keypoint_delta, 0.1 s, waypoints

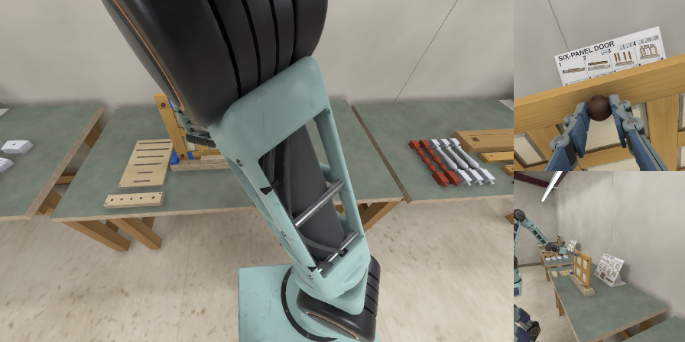R -137 403 606, -6 37 93, 100 0 7, 29. Base. Camera 729, 0 79 61, 100 0 0

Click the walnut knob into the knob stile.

R500503501509498500491498499 B500500500
